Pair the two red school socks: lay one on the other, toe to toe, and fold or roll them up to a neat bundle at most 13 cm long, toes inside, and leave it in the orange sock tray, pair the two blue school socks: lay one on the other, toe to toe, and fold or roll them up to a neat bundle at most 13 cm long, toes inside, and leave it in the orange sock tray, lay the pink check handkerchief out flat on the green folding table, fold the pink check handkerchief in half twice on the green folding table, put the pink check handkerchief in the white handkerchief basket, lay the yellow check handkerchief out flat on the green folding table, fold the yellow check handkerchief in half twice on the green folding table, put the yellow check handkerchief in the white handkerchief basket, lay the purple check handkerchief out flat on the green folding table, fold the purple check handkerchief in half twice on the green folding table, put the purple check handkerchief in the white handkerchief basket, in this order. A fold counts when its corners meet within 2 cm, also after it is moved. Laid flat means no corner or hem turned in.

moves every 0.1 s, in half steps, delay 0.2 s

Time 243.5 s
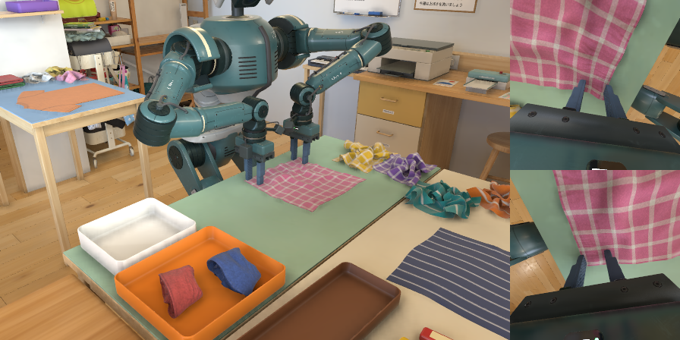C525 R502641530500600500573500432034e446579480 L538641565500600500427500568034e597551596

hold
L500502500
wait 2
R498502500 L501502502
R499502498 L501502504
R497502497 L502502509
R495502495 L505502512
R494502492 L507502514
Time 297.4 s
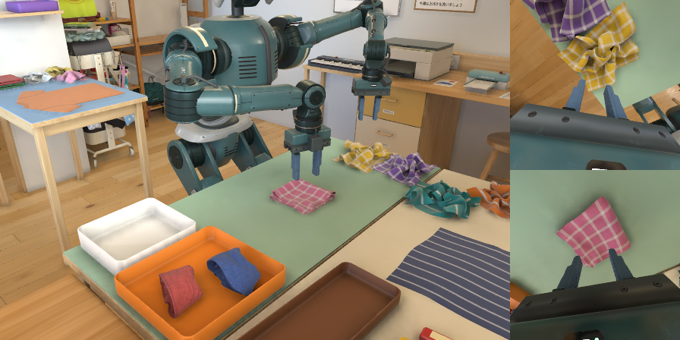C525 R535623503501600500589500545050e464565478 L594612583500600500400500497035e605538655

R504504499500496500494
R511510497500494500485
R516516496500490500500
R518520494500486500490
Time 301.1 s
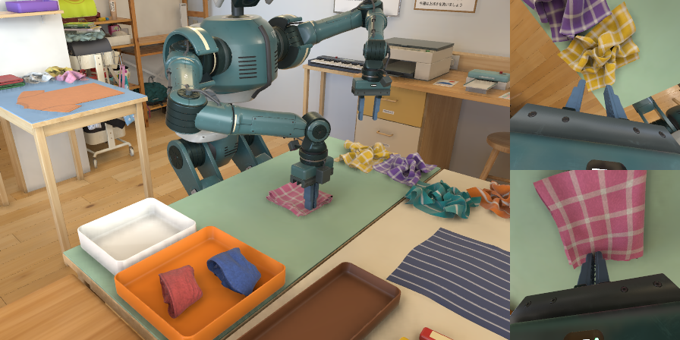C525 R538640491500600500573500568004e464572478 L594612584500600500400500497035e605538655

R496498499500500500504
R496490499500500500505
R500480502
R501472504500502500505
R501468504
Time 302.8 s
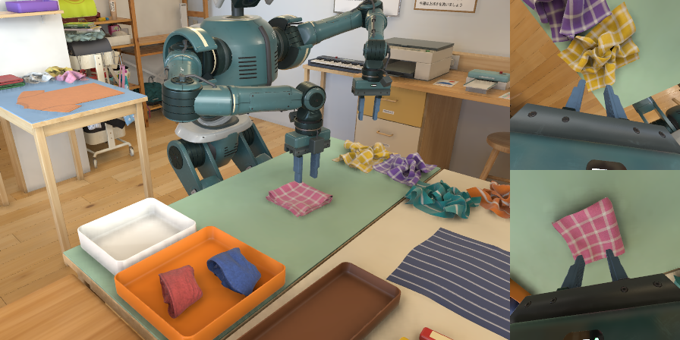C525 R535623500501600500584500555040e463565477 L594612583500600500400500497035e604538655

R500500500502504500500
R500500498502510500500
R499500496500514502500
R499500496500514502500
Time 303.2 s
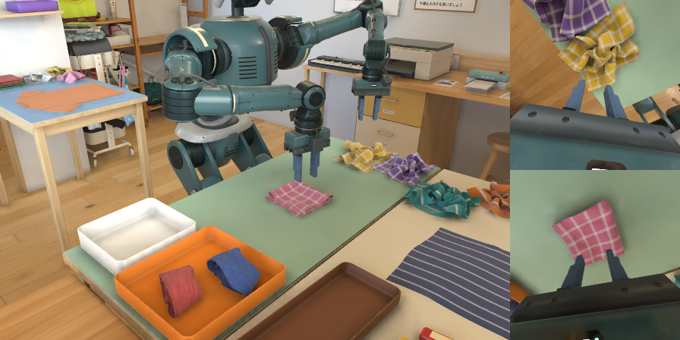C525 R535623501500600500585499553040e463565477 L594612583500600500400500497035e604538655

R499500496500516500500
R499500496500520500500
R497500495500522500500
R498502493502524500500
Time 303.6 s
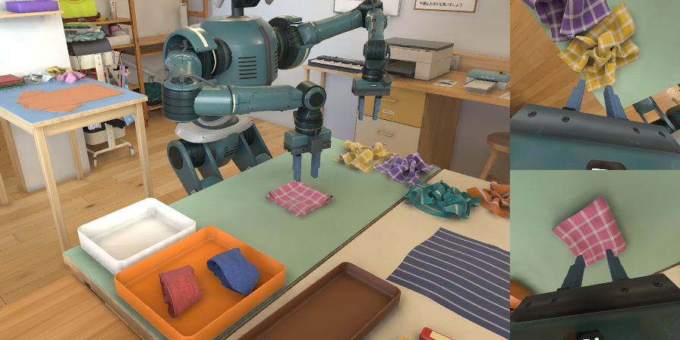C525 R535623500500600500590500544040e463565477 L594612584500600500400500497035e605538655

R498502493502526500500
R500502492500530502503
R500500492500532502500
R498502493500532500500
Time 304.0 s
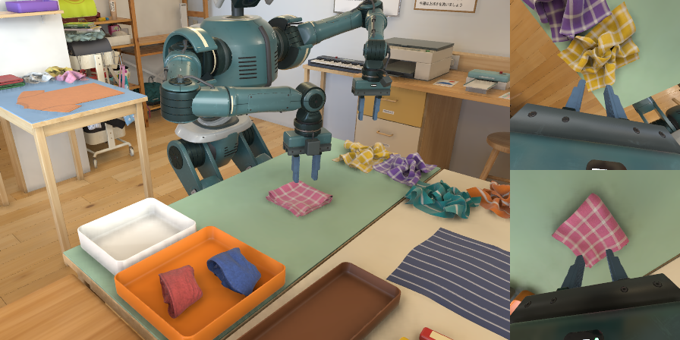C525 R534623498500600501597500524041e462565477 L594612583500600500400500497035e605538655

R496502493502532500500
R498502493501530502500
R500502492500530502500
R500502494500530500500
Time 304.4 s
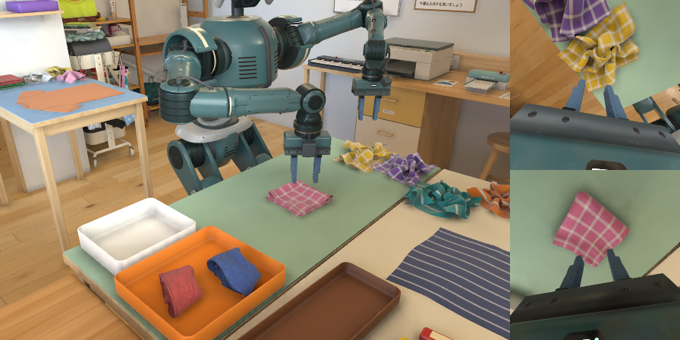C525 R534624497499600502600501503043e461566477 L594612583500600500400500497035e604538655

R498502493502532500500
R498502491502532500500
R498502491500532502500
R498504493500532502503
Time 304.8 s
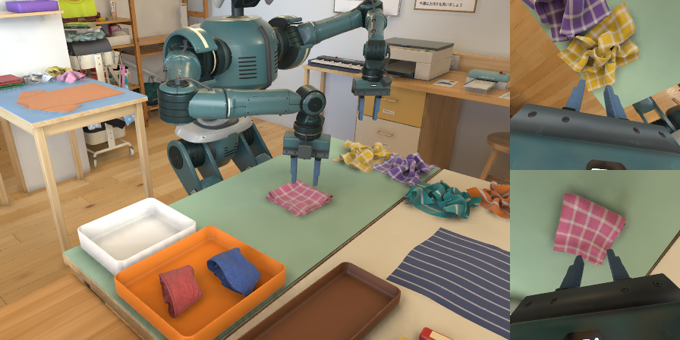C525 R534624495499600503597502477043e461566477 L594612583500600500400500497035e604538655

R498504493502532500500
R498504491502532500500e496492499
R498504491500532502500e496494499
R498502493500530502500
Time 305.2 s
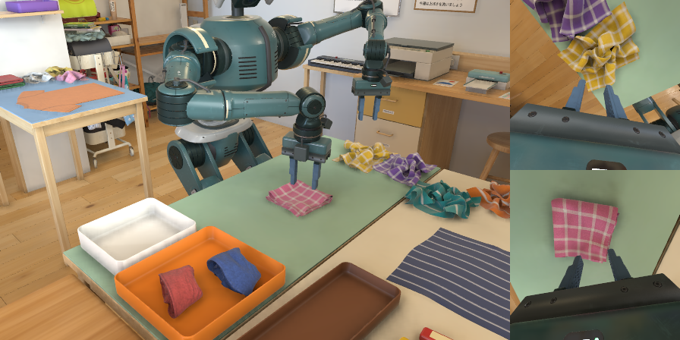C525 R533625494499600504589503454046e460567477 L594612583500600500400500497035e605538655

R498504493500530500500
R498504493500532500500
R498504493502532500500
R500504492502532500500
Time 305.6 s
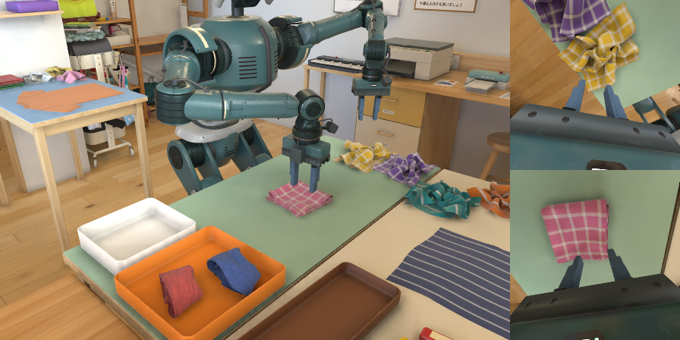C525 R533626492499600504575503434046e459566477 L594612583500600500400500497035e605538655

R500504492500532502500
R498504493500530502500
R498506493501528502500
R498508493502528500503
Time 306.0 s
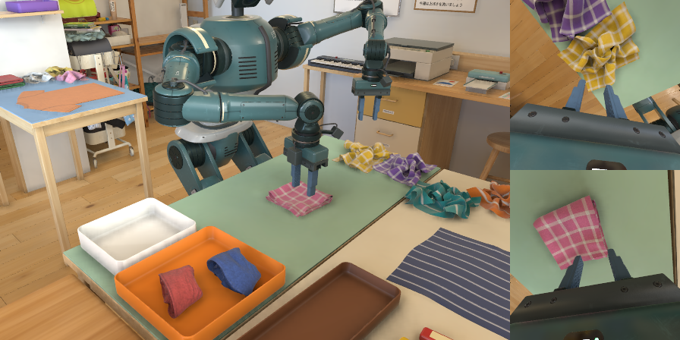C525 R533627490499600505557504418046e458567477 L594612583500600500400500497035e605538655

R498510493501528502500
R498510493501526502500
R500512494503526503500
R500514494504524501500
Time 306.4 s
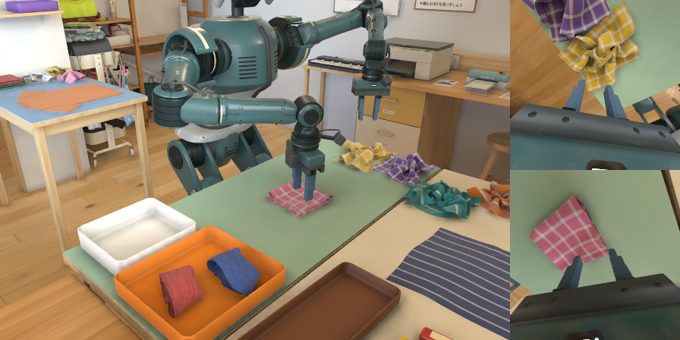C525 R532628489499600506538506408049e458568477 L594612583500600500400500497035e605538655

R500514494502522500500
R498514493501522502500
R498512493501520502500
R499512496501518502500
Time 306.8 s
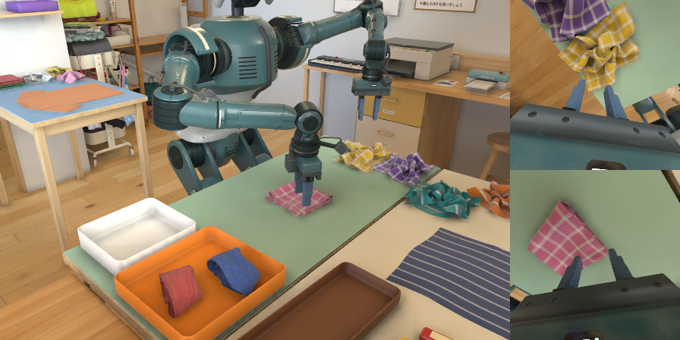C525 R532631488500600508523508403049e457569477 L594612583500600500400500497035e605538655

R499510496500514500500
R499508498500512500500
R499506498502512500500
R500506498501510502500
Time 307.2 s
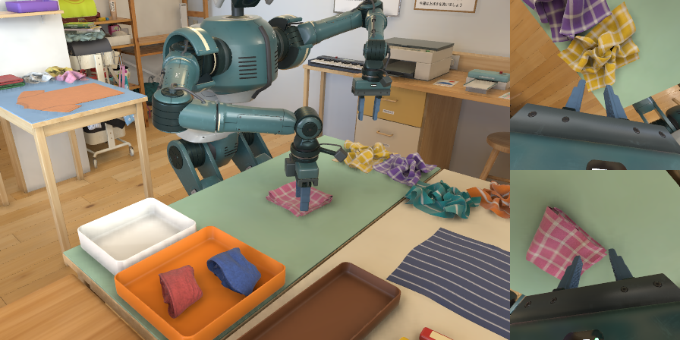C525 R532634486500600509509509401049e457571478 L594612583500600500400500497035e605538655

R500504498
hold
hold
R500504500
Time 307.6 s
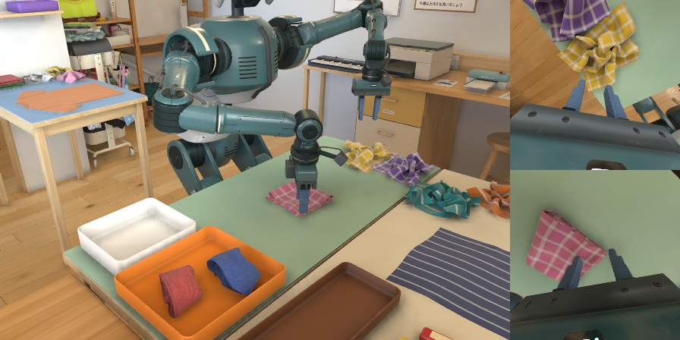C525 R532635486499599510503510401049e457571478 L594612583500600500400500497035e605538655

R500508500
R500514500
R500516500
R500516500
R500516500
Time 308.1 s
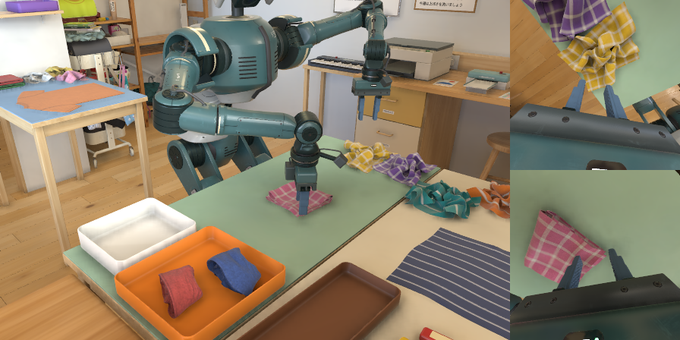C525 R532636486499599510503510401049e457572478 L594612583500600500400500497035e605538655

R500514500
R500510500
R500506500
hold
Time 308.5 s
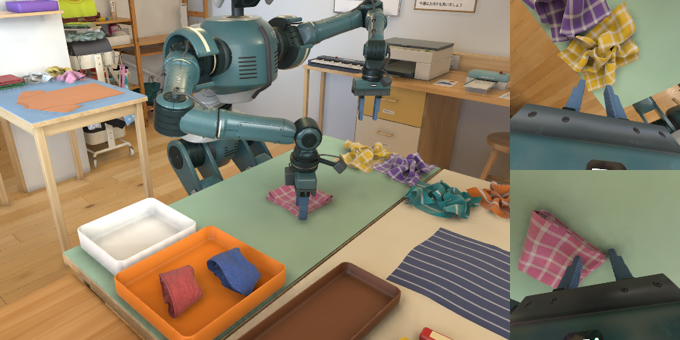C525 R532640486499599510503510401049e458573478 L594612583500600500400500497035e605538655

hold
R499506504502500500496
R499506506504500499490
R499506510
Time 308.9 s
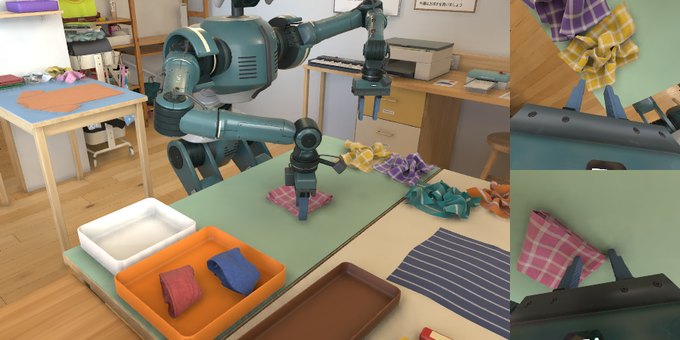C525 R532640486499600510503510401049e458573478 L594612584500600499400500497035e605538655

R499504512506500501492
R499504514508500502500
R499504512506500500493
R499504514508498500500
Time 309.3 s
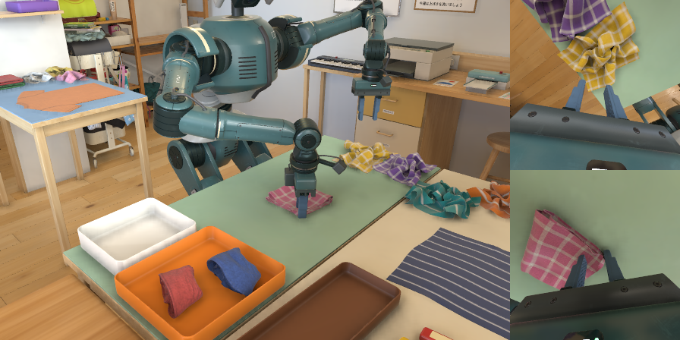C525 R532640486500599511503511401033e457573478 L594612583500600500400500497035e605538655

R499504512
R500504508506500501500
hold
hold
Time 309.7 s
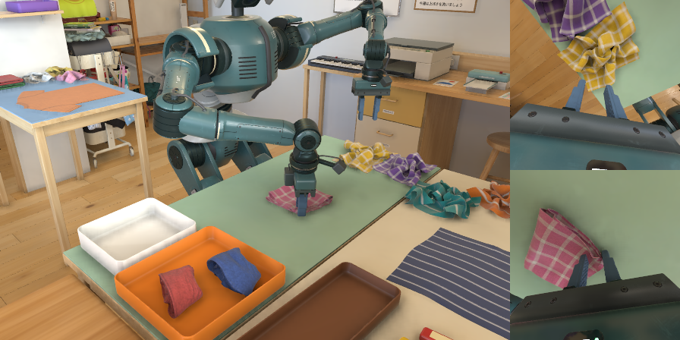C525 R531640488500599515503515401027e457574478 L594612583500600500400500497035e605538655

R499506510506498500494
R499506512508498500490
R499506514512500501500
R499504512512500501492
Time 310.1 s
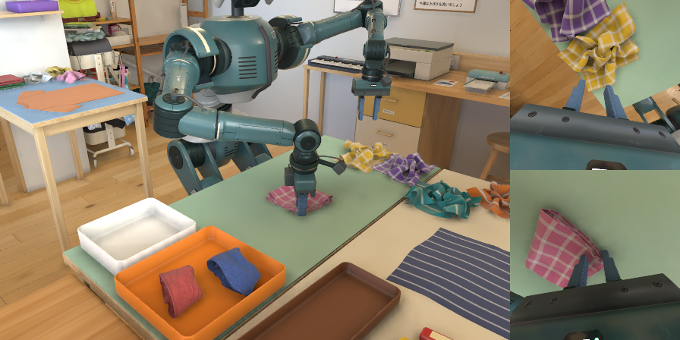C525 R531640488500599517503517402022e457574478 L594612583500600500400500497035e605538655

R499504512514500501500
R500504508512500501497
R500504508
hold
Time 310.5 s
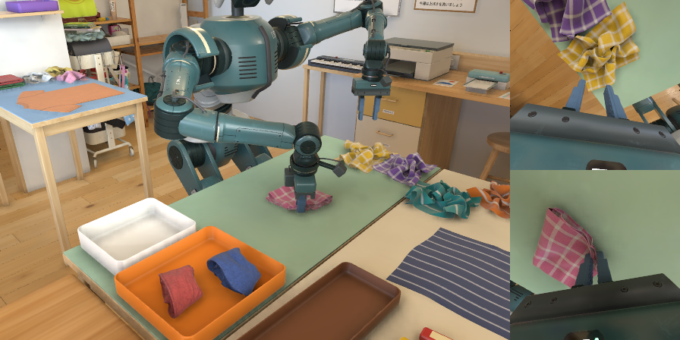C525 R531640491499597525503525403007e457575478 L594612584500600500400500497035e605538655

hold
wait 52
R500496502
R499490504
R499482504e497484497
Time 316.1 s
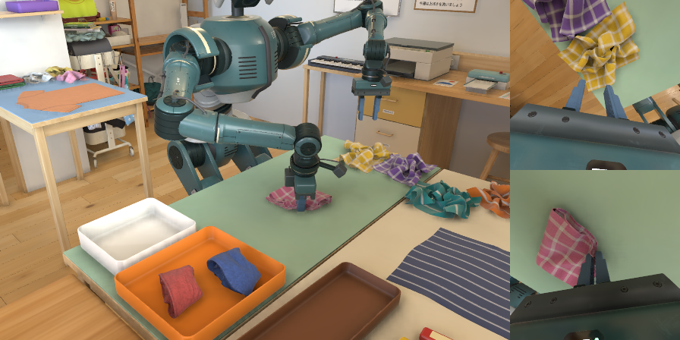C525 R531640491499596527503527404005e457575478 L594612584500600500400500497035e605538655

R500474506498500500500
R500470506
R500470506
R500470506498500500500
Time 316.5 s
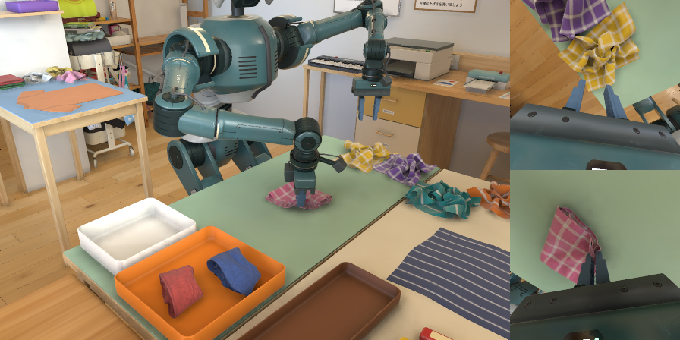C525 R531636492499596526503526404005e457573478 L594612583500600500400500497035e605538655

R500472506
R500472506
R499474506500500502500
R499478504
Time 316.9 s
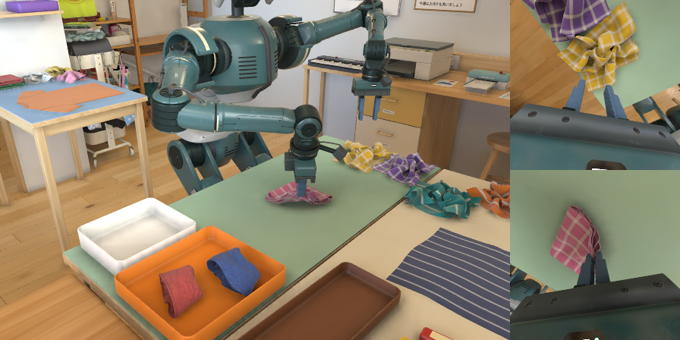C525 R531630494500597525503525403005e456570478 L594612584500600500400500497035e605538655

R501482504498500500500
hold
R500498500
hold
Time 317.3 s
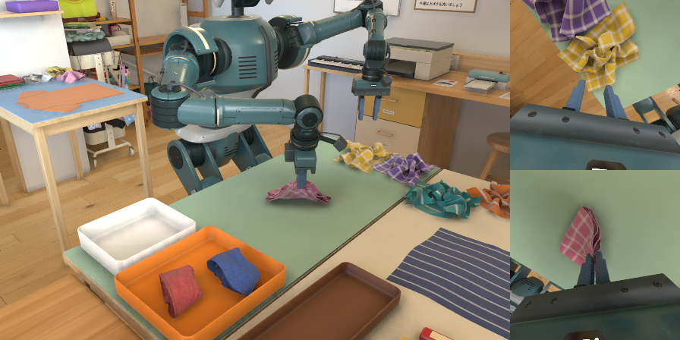C525 R531625495499597524503524403005e456568477 L594612583500600500400500497035e605538655

hold
hold
R500490502
R497478503
R495466503
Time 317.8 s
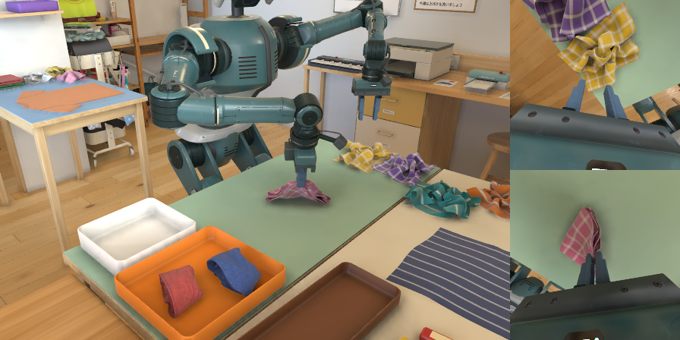C525 R531624495499597524503524403005e456568477 L594612583500600500400500497035e605538655

R493462502502500500500
R491458502
R489454501
R485450500
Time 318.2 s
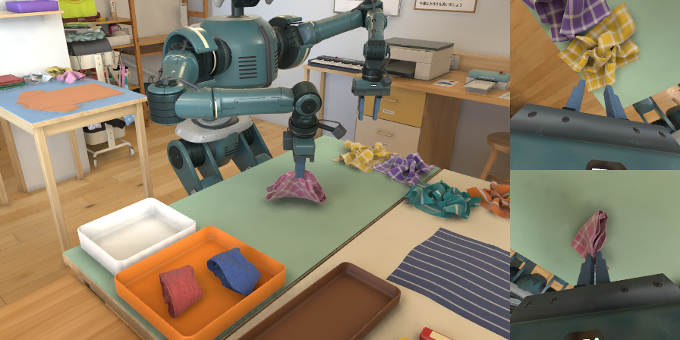C525 R530618495499597524503524403005e455566477 L594612583500600500400500497035e605538655

R483450502502500500500
R479452501
R473458499502500500500
R468462496
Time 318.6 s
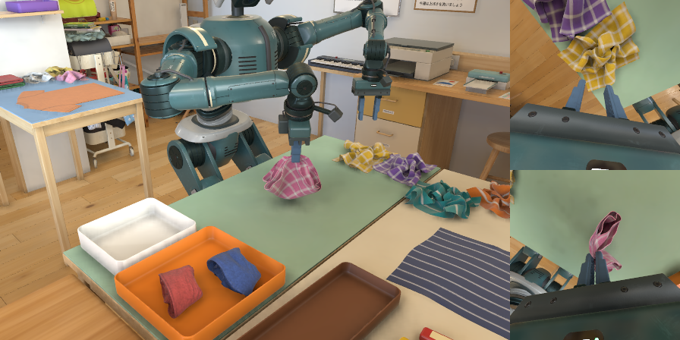C525 R527606496499597525503525403005e453562477 L594612583500600500400500497035e605538655

R461466490502500500500
R454470484
R448472479
R439472472502498500500
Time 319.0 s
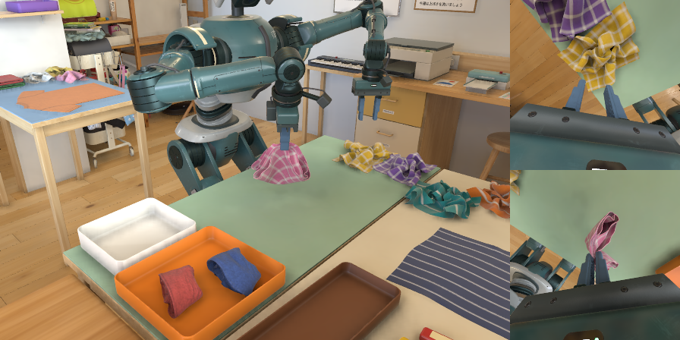C525 R520599495499597526503526403005e446559477 L594612583500600500400500497035e605538655

R436476469
R434478467
R434482469
R434488469502500500500
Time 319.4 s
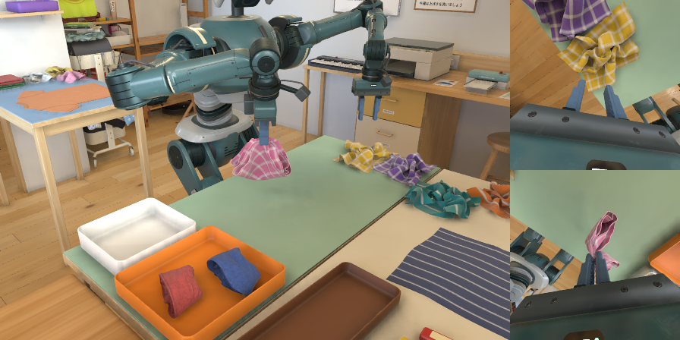C525 R507594489499596527503527404005e435558479 L594612583500600500400500497035e605538655

R434492469
R438496470
R439500472
R440500475
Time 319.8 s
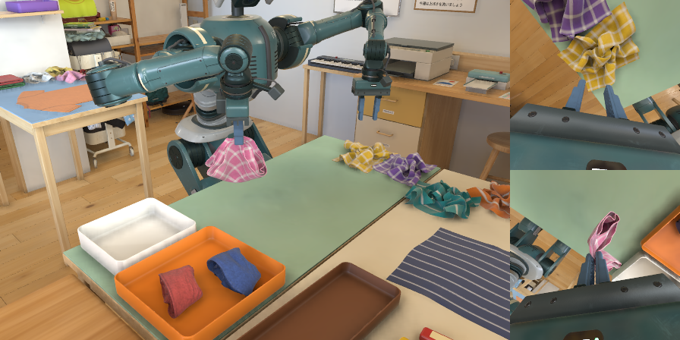C525 R491590481499596528503528404005e423558483 L594612583500600500400500497035e605538655

R441500473
R439500472
R437500472
R439500472
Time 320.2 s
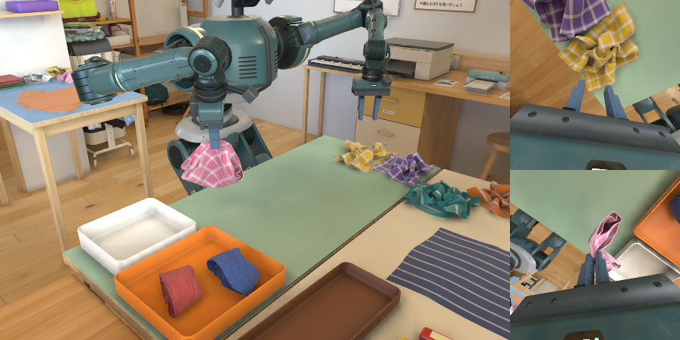C525 R478590475499596528503528404005e413558488 L594612584500600500400500497035e605538655

R439500472
R439500472
R439500472
R440500475
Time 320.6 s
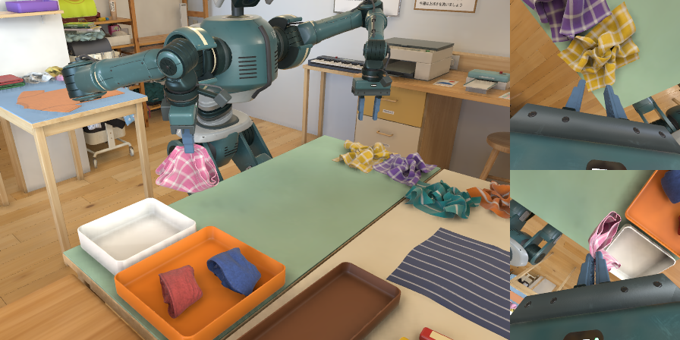C525 R465590469499596528503528404005e406558493 L594612583500600500400500497035e605538655

R442502475498500500500
R444504476
R448508479
R455512480
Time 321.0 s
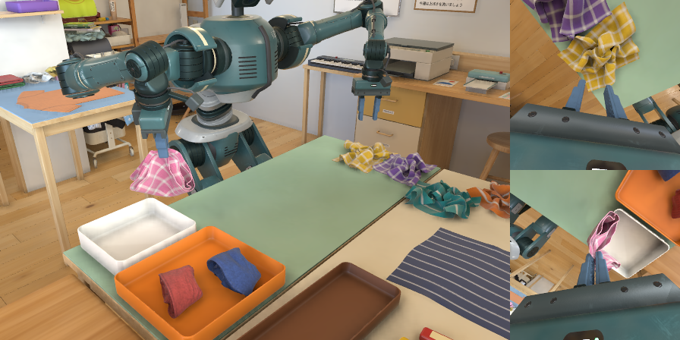C525 R454591464499596528503528404005e400557498 L594612583500600500400500497035e605538655

R461514484
R467514485
R468514488
R474512489
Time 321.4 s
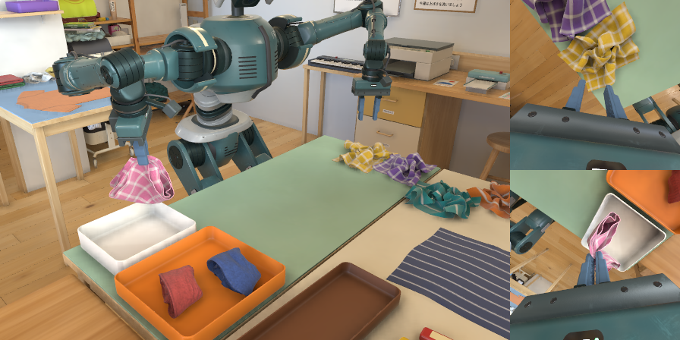C525 R442593460499596528504528404005e397557501 L594612583500600500400500497035e605538655

R479510493
hold
R496502499
hold
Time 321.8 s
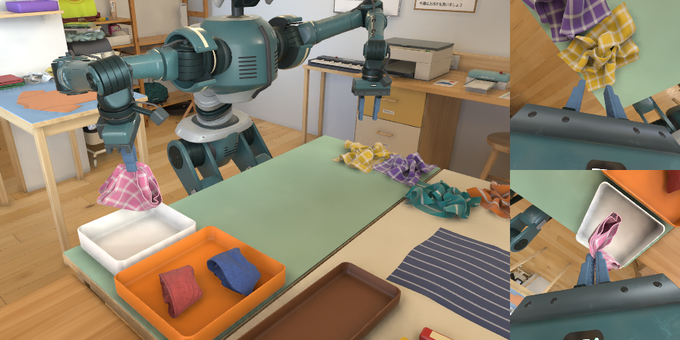C525 R437596457499596528503528404005e396556503 L594612583500600500400500497035e605538655

hold
hold
hold
hold
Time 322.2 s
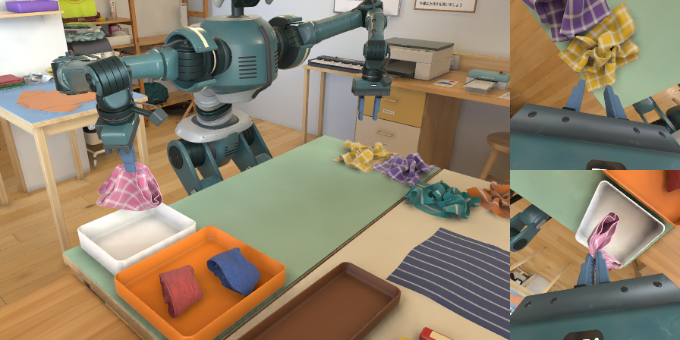C525 R437596457499596528503528404005e395556503 L594612583500600500400500497035e605538655

hold
hold
hold
hold
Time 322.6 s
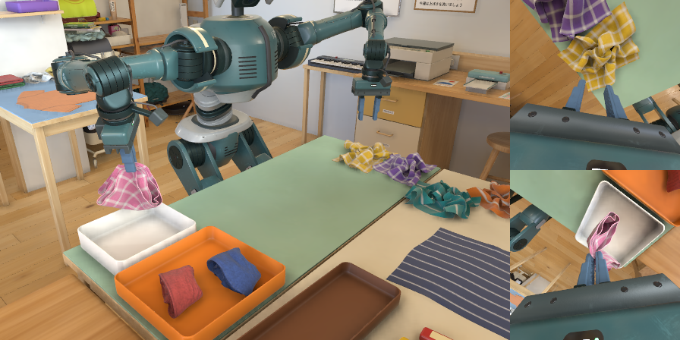C525 R437596457499596528503528404005e395556503 L594612583500600500400500497035e605538655

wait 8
R503506503
R505512505
R505516505
R505520505
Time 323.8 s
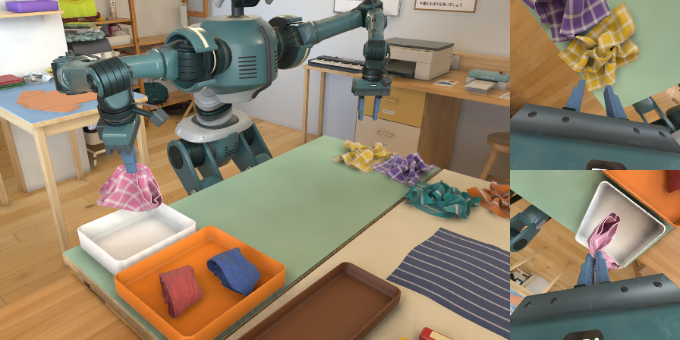C525 R438597458499596527504527404005e395556503 L594612583500600500400500497035e605538655

R507526506
R505528505
R503528505
R503530503
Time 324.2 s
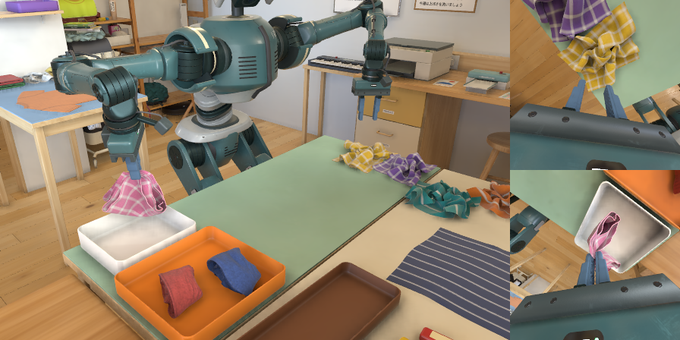C525 R439602459499596527504528404005e395556504 L594612583500600500400500497035e605538655

R502528500
R499528496502500500500
R496526484
R496524476502500500500
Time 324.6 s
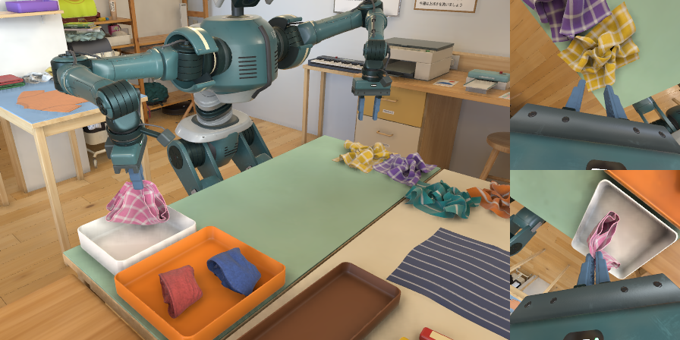C525 R439608459499596528503528404005e394556504 L594612583500600500400500497035e605538655

R493524471
R493524469502500500500
R493524469502500500500
R495524472502500500500
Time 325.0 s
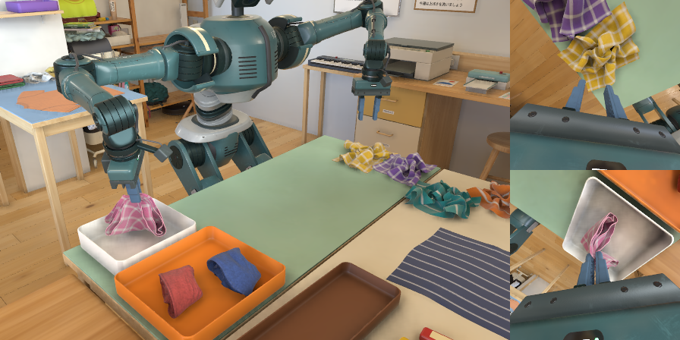C525 R438613454499596530503530405005e397557501 L594612583500600500400500497035e605538655

R496526476502500500500
R497530481504500501500
R496530483
R496530483502500500500
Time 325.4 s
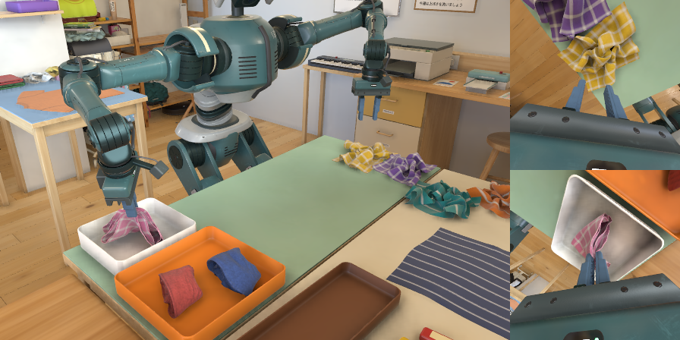C525 R437618449499595531503531405005e401558497 L594612583500600500400500497035e605538655

R498532483
R500532485502500500500
R499532487
R499532487
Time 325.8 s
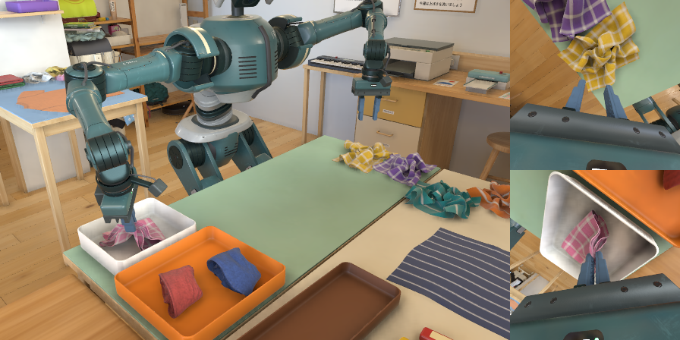C525 R437626445499594534503534406005e405560494 L594612583500600500400500497035e605538655

R499530489
R500528494
R499524496
R499522496
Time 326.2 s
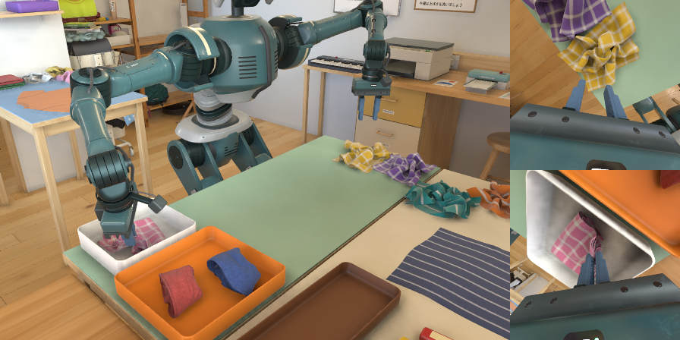C525 R437633442499594534503534406005e409562491 L594612583500600500400500497035e605538655

R501518496
R500512498
R500506500
hold
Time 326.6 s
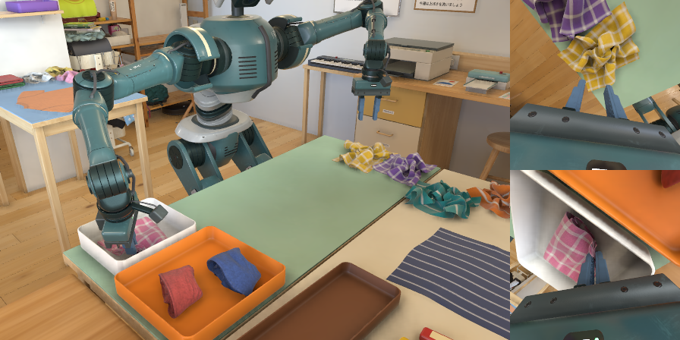C525 R437637442499594534503534406005e411564490 L594612583500600500400500497035e605538655

hold
hold
R500504498494500499500
R500506498488500499508
R499506498485500500500
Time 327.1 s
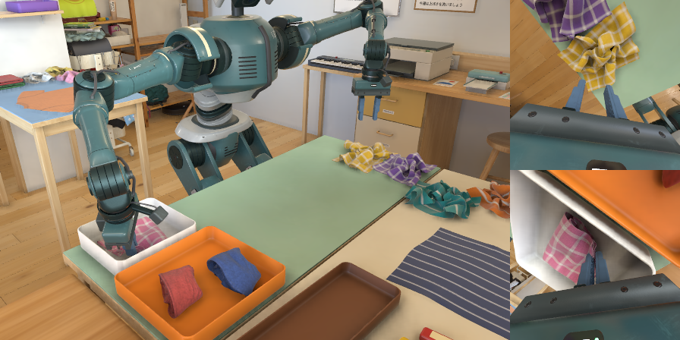C525 R437637442499594534503534406005e411564490 L594612584500600500400500497035e605538655

R499506496485500500509
R500504494485500500500
R500502492486500499508
R501500490488500499500
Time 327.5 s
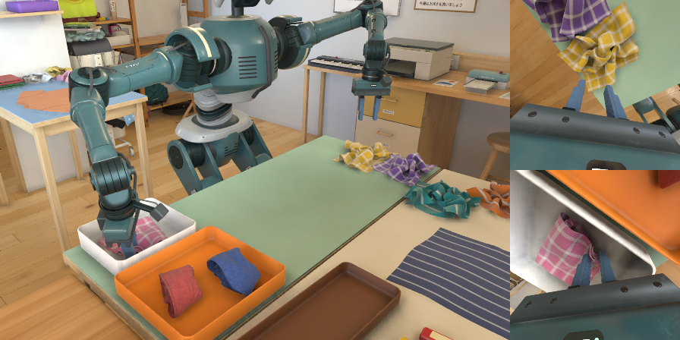C525 R437638441499597526503526404017e407562492 L594612584500600500400500497035e605538655

R502500490490500499507
R500500492490500499500
R500500492492500500503
R500500494
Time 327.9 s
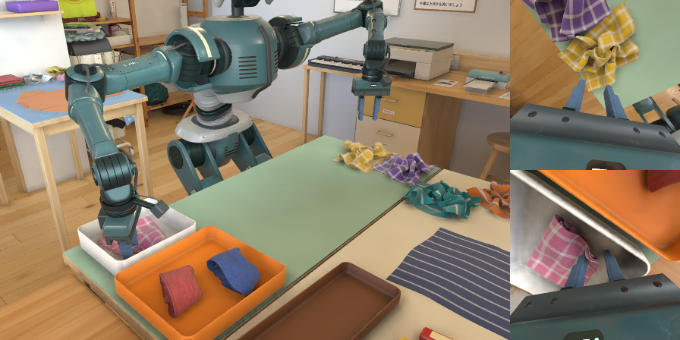C525 R437639439499599516503516401035e405561494 L594612584500600500400500497035e605538655

R501500496498500500500
R500494498498500500500
R500486498496500499500
R500480500494500500500
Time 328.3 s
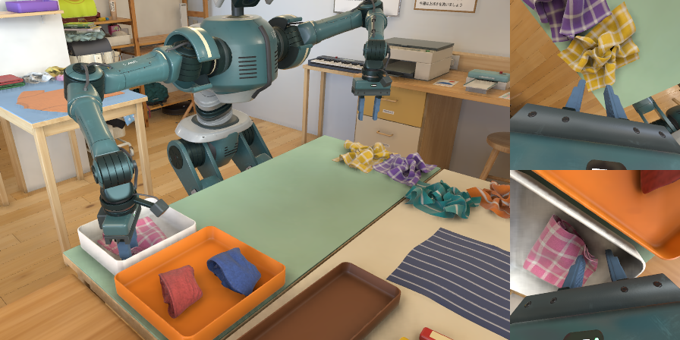C525 R437639438499599512503512401038e404560495 L594612583500600500400500497035e605538655

R500474500494500500500
R500472500494500499500
R500472502494500499500
R500472506494500500500
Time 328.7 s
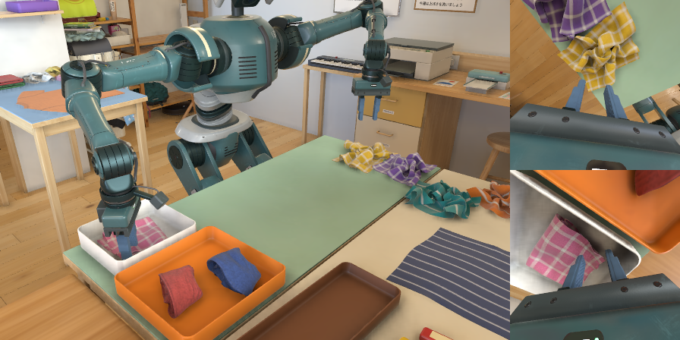C525 R437635437499600508503508400038e402559496 L594612583500600500400500497035e605538655

R500472508496500501500
R499472510496500501500
R499474510496500499500e482498516
R499478512496500499500e483502516
